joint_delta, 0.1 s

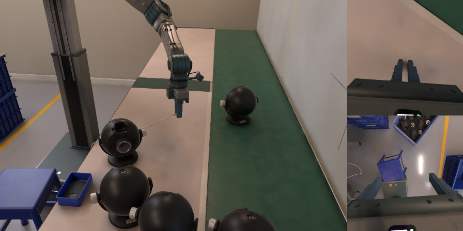R joints 48 0 68 0 -116 0, 725 -239 322, 0 0 -100, 0 -100 0, 110. L joints -2 53 66 56 -74 94, 400 698 83, -1 -1 -100, 91 41 -1, 11. Torso joints 916. Camera 1375 817 639, -86 -12 -50, -14 99 0

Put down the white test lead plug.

R499500501500500500500 L502499498499500498489
